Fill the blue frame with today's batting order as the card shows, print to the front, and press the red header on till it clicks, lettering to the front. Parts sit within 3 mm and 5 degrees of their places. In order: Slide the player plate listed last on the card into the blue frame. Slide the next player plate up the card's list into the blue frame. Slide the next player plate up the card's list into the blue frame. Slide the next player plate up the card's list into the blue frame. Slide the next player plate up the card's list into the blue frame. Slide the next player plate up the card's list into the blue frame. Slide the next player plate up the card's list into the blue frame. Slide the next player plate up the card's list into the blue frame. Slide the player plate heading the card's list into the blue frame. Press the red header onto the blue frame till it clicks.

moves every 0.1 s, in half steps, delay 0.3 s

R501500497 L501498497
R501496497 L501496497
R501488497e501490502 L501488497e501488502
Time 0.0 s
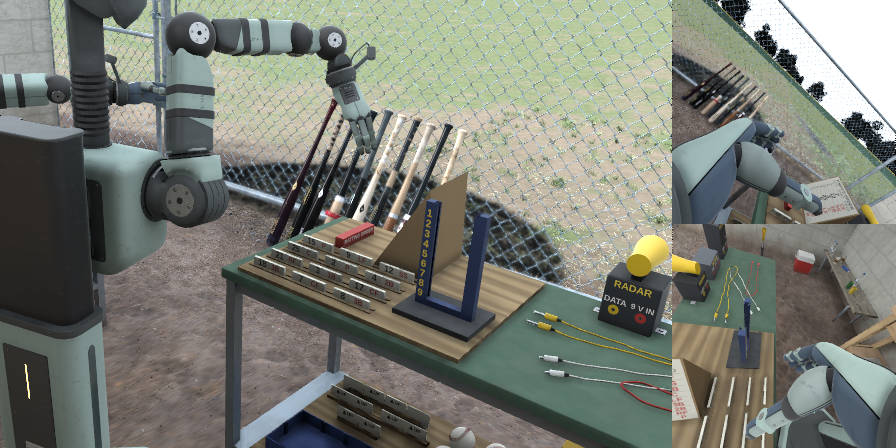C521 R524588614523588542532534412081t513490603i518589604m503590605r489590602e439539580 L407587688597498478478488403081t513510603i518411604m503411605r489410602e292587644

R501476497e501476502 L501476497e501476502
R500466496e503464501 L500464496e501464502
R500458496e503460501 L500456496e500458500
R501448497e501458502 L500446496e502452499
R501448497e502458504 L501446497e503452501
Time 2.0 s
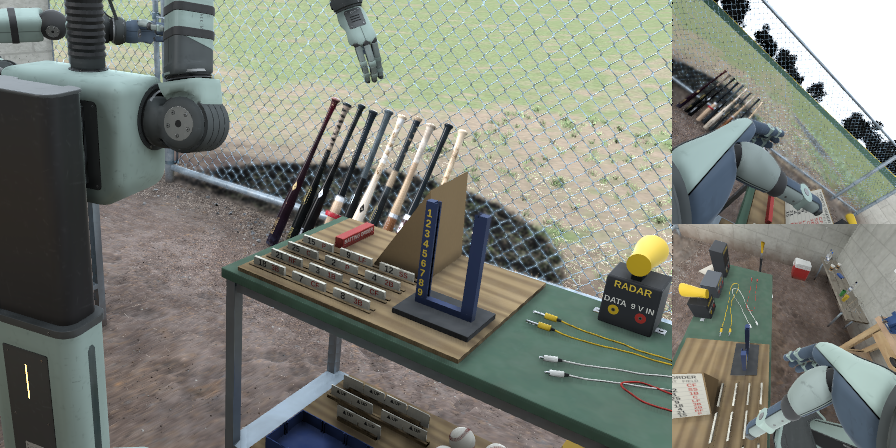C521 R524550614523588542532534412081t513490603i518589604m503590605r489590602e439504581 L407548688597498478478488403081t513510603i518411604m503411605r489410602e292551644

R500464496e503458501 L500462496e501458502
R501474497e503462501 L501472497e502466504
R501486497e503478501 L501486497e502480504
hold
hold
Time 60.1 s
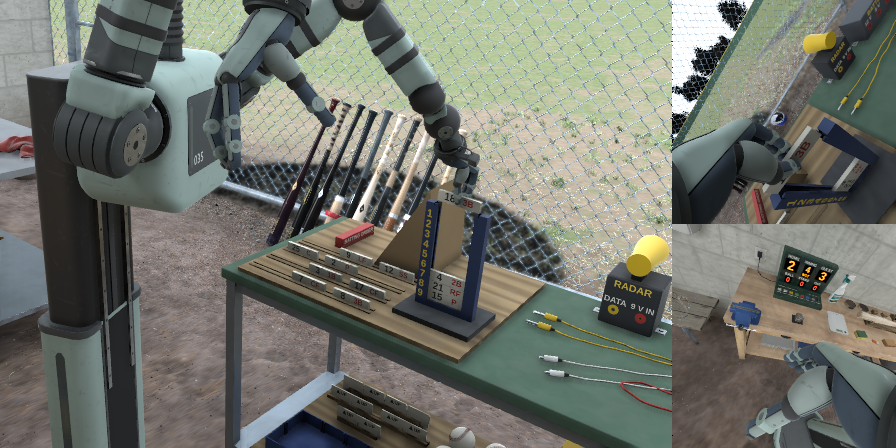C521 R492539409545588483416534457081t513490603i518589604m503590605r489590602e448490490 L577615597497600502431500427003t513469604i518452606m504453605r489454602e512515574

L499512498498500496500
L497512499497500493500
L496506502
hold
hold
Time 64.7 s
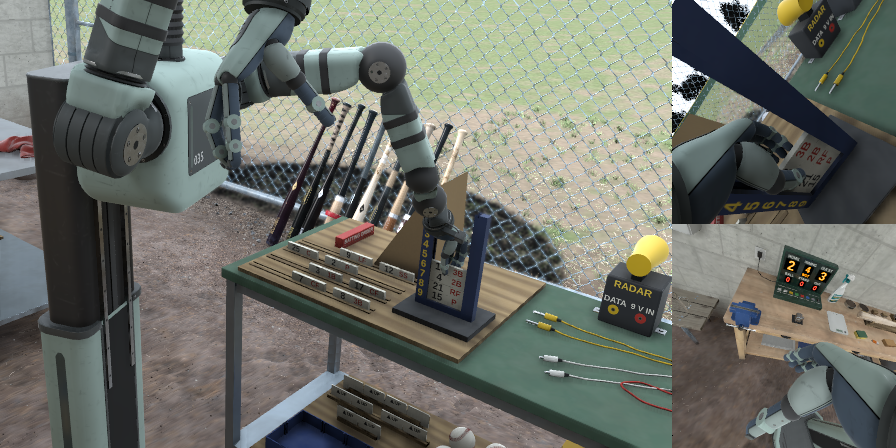C521 R492539409545588483416534457081t513490603i518589604m503590605r489590602e448490490 L577655597500600501431501427026t513480604i518442605m504442605r490441602e526546573

L474456468
L448470443
L424490439495500503500
L410506454489498505500
L405520492483498506500
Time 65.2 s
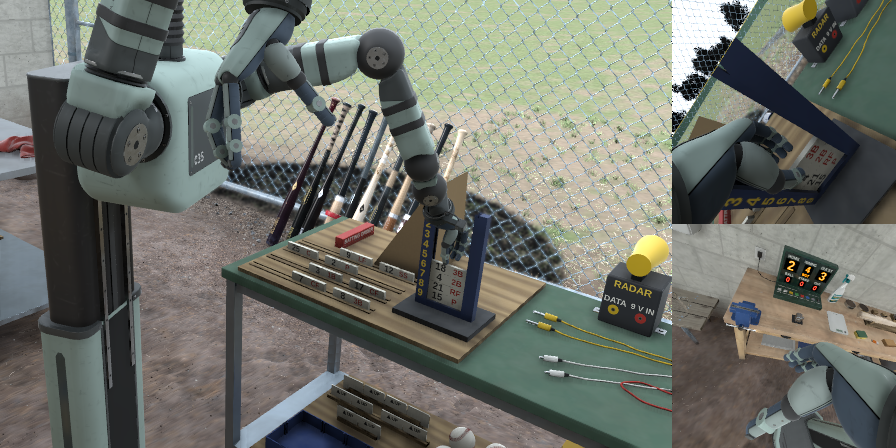C521 R492538409545588483416534457081t513490603i518589604m503590605r489590602e448490490 L575647595500600501431501427025t513479604i517442605m504442605r490441602e524539572

L407526529479498508500
L418528561479498508500
L432526581484498508500
L443524594491498504500
L451520597497498504500
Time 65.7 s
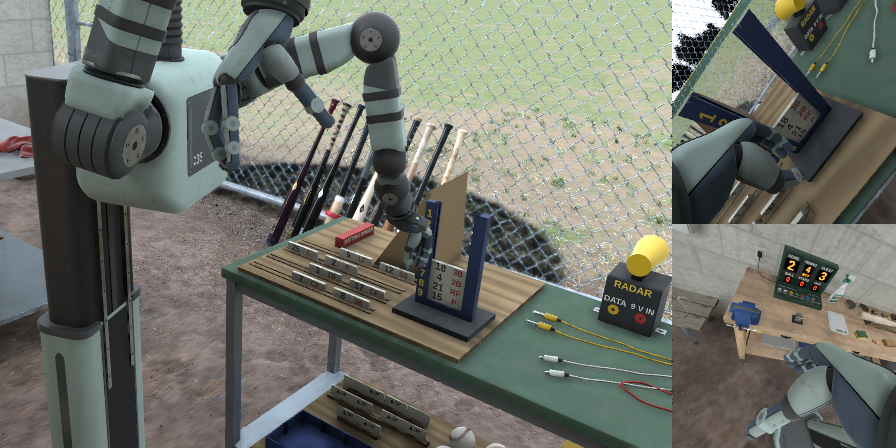C521 R492539408545588483416534457081t513490603i518589604m503590605r489590602e448490490 L553649587496599490432490427025t513479604i517442605m504442605r490441602e522533573

L458518598503498501500
L466518600506496499500
L469518603513496498500
L474516603516496497500
L477514604517496494500
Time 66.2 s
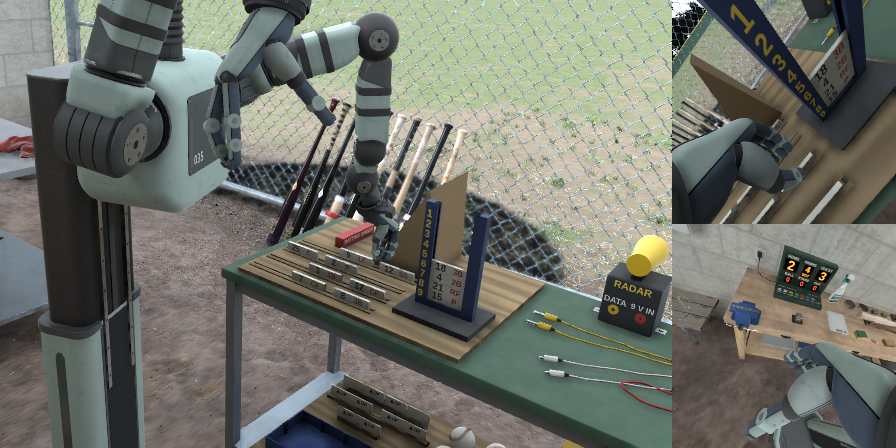C521 R492538409545588483416534457081t513490603i518589604m503590605r489590602e448490490 L539656610493598483434483427025t513479604i517442605m504442605r490441602e524535595

L479514605516494492500
L483516603514494493500
L485520604510494493500
L486528600506494495500
L486538591503494496500
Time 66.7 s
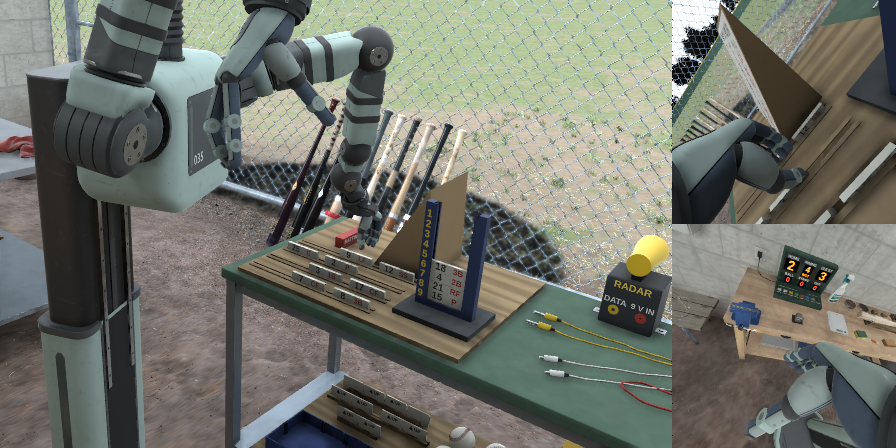C521 R492539409545588483416534457081t513490603i518589604m503590605r489590602e448490490 L532661638496600496437495423025t513479604i517442605m504442605r490441602e523543608

L491544560
L494542529
L497524508
L496506500
hold
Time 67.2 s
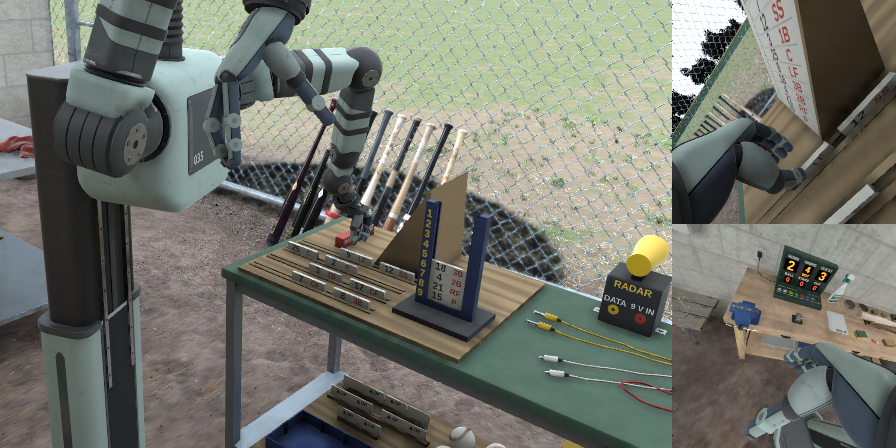C521 R492538410545588482416534457081t513490603i518589604m503590605r489590602e448490490 L529669662500600501440501420025t513479604i517442605m504442605r490441602e519556620

hold
hold
hold
L499498498
L501498497
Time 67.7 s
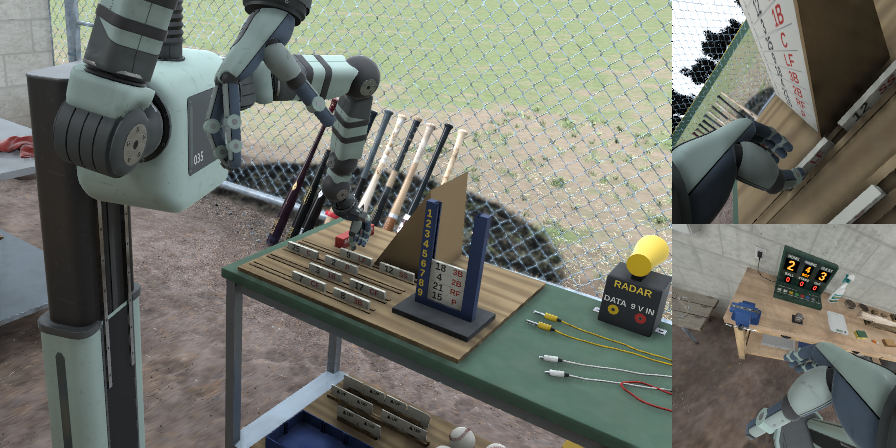C521 R492539409545588483416534457081t513490603i518589604m503590605r489590602e448490489 L529673663500600501440501420025t513479604i517442605m504442605r490441602e519559621

hold
hold
hold
L497512499t500497500i500503500m499503500r500503500
L495526498497500499500t500495500i500504500m499504500r500504500
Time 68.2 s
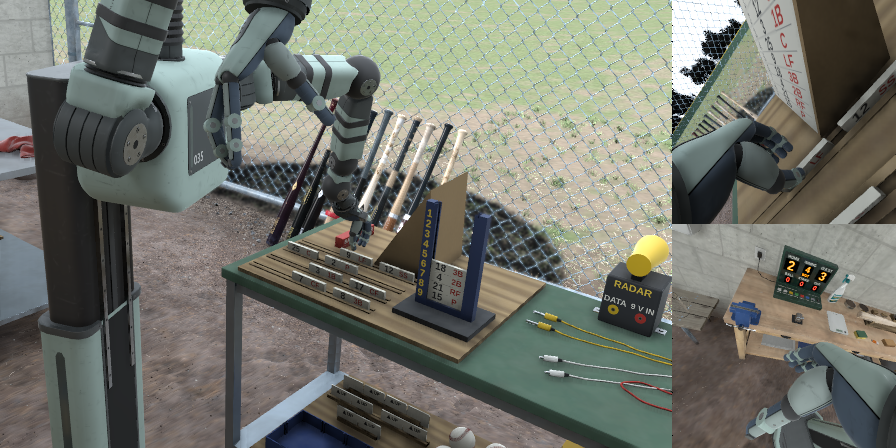C521 R492538409545588482416534457081t513490603i518589604m503590605r489590602e448490489 L529673663500600501440501420025t513479604i517442605m504442605r490441602e519559621

L495534498i500504500m500504500r500504500
L497534499t500496500i500504500m500504500r500504500
L499522498t500496500i500504500m500504500r500504500
L499510498t500496500i500505500m500504500r500504500
Lt500496500i500505500m500504500r500504500
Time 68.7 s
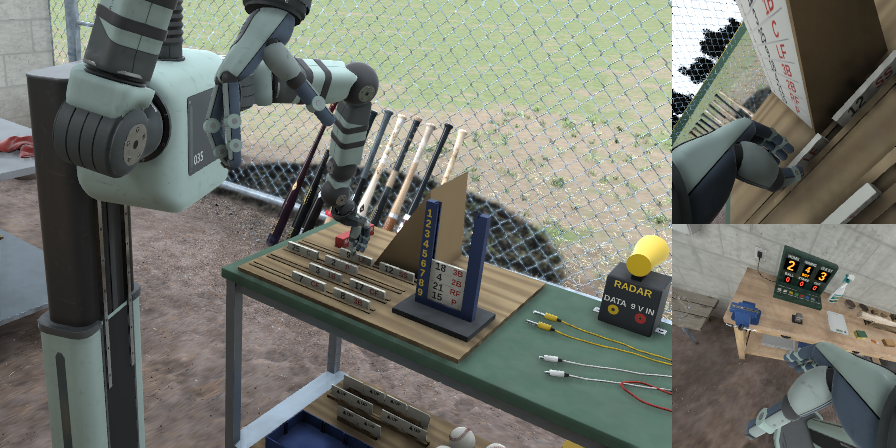C521 R492538409545588483416534457081t513490603i518589604m503590605r489590602e448490489 L529677663500600500440500420017t513475604i517446605m503445605r490445602e518564622

Lt500496500i500505500m500504500r500504500
Lt500496500i500505500m500504500r500505500
Lt500501500i501500500m500505500r500505500
L497494499t500497499i500502499m501500500r500506500
L497488499t500492497i500504498m500500499r500501500
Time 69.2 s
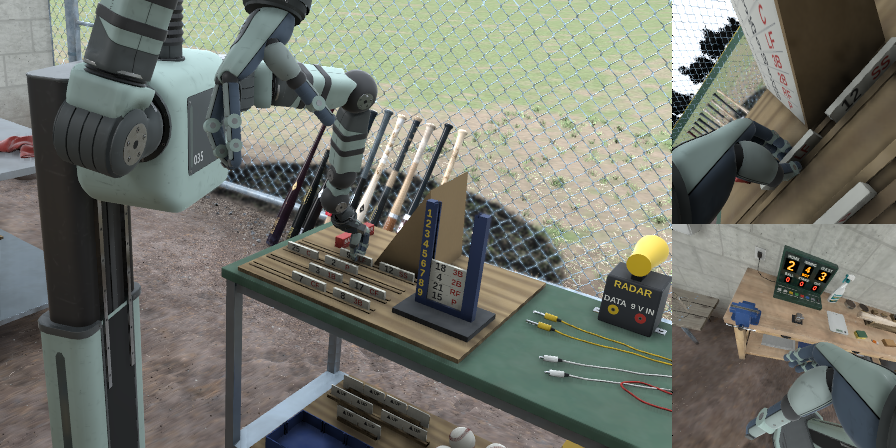C521 R492538409545588483416534457081t513490603i518589604m503590605r489590602e448490489 L529681663500600500440500420007t513471605i517452606m503451605r490451602e518567622

L496466497t501486496i499506498m500501499r500501499
L498442492502500499500t501486496i499506498m500502499r500503499
L504424467504500494500t501488496i499507498r500502499e514430473
L512418441508500489500i500509497m500503499
L520420422513498485500r501502499
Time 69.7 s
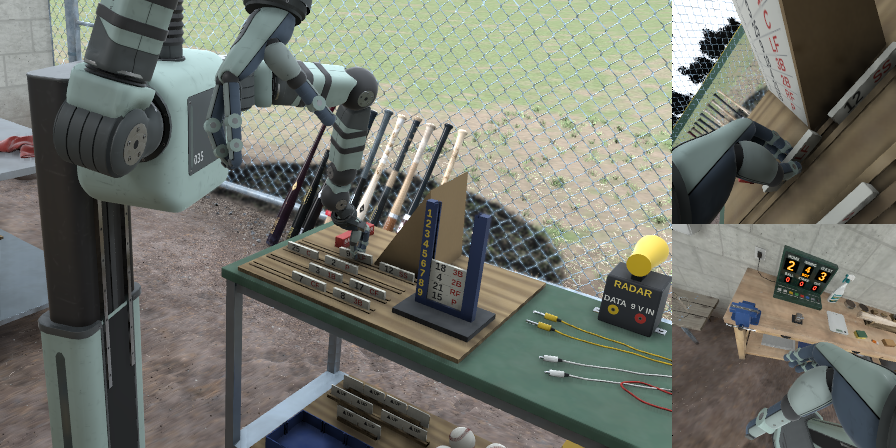C521 R492538409545588482416534457081t513490603i518589604m503590605r489590602e448490489 L529678663500600500440500420005t513470604i518453605m503453605r489454603e518564622

L526426415512496483500t500490496
L531430416511494486500
L537430420508494489500
L544428426506494495500
L550426434504494500500
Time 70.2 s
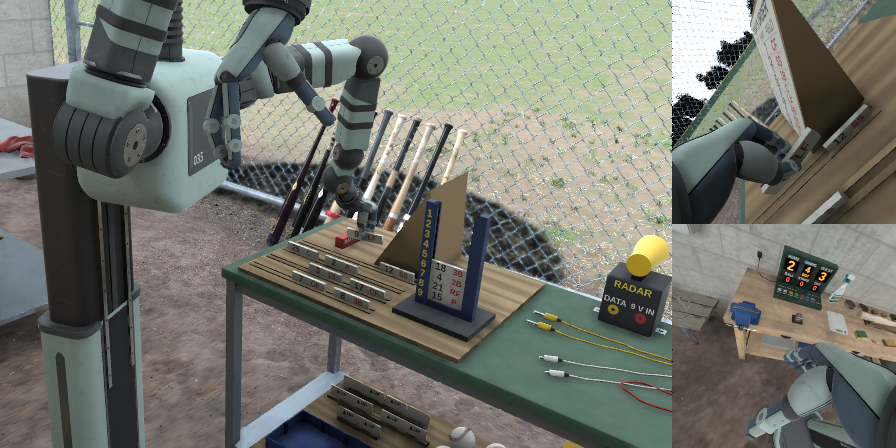C521 R492539409545588483416534457081t513490603i518589604m503590605r489590602e449490489 L533658648510599507442512419004t513469604i518453606m503453605r490455602e522546613

L560424445500496504500
L568422457496496511500
L573420467492498515500
L575416471488502517500
L565412469488508517500
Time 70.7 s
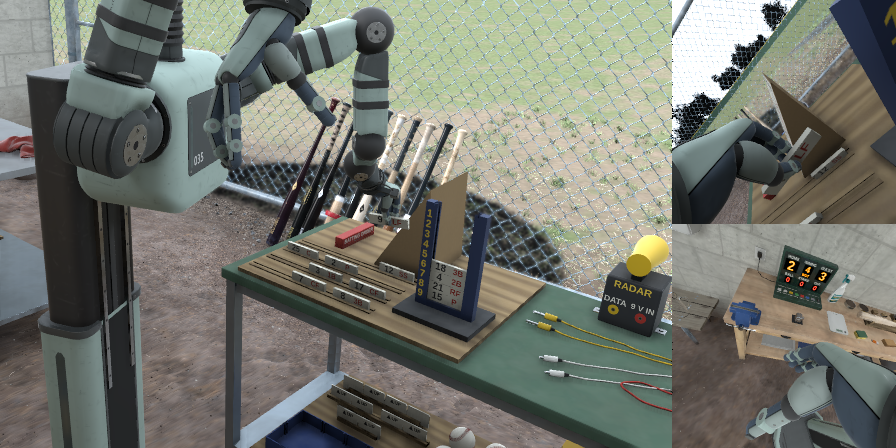C521 R492539409545588483416534457081t513490603i518589604m503590605r489590602e448490490 L547640630513598512447517417004t513470604i518453606m503453605r490455602e521531599

L552412460489514514500
L538422440490518507500
L531440421494518501500
L537470411496516497500
L546496411500512496500
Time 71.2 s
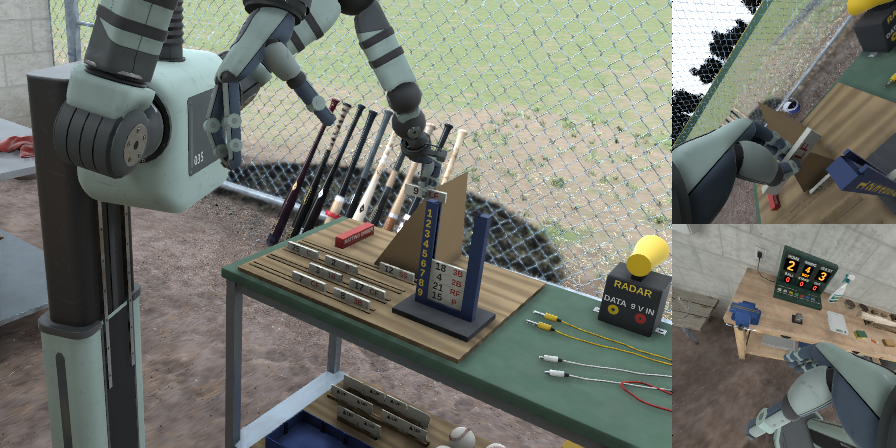C521 R492538409545588482416534457081t513490603i518589604m503590605r489590602e448490490 L564618621500600503442502419004t513470604i518453606m503453605r490455602e510513597

L543510427
L532510447500502500500
L516504473
L503500492
hold
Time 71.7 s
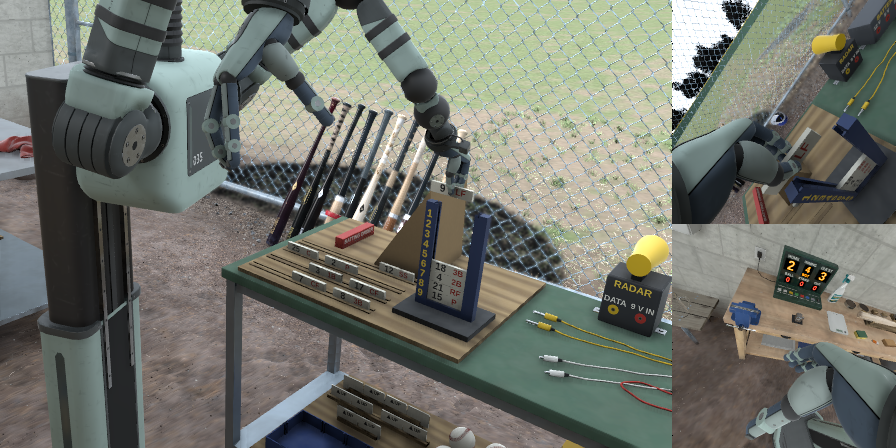C521 R492539409545588483416534457081t513490603i518589604m503590605r489590602e448490490 L575611600501600500433501426004t513469604i518453606m503453605r490455602e511512586

hold
Lt499489497m500501499r500501499
hold
hold
L499498503
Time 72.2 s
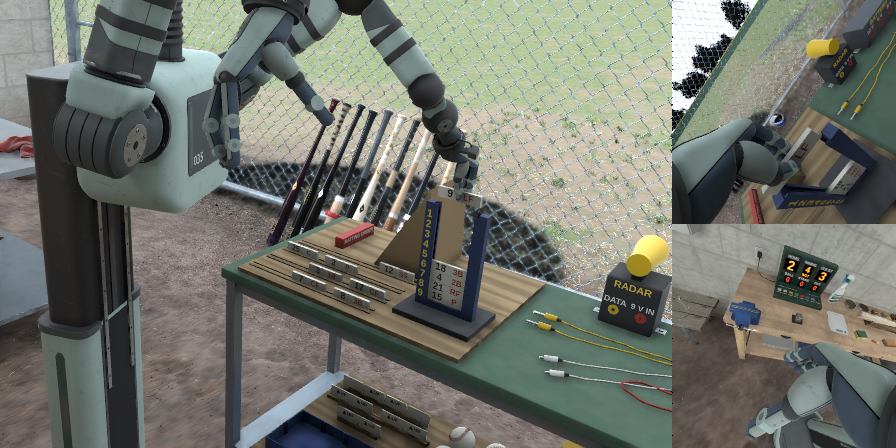C521 R492538409545588483416534457081t513490603i518589604m503590605r489590602e448490490 L577612597501600500432500426004t513469604i518453606m503453605r490455602e512514584

L497498504
hold
hold
hold
L500506500502496504500
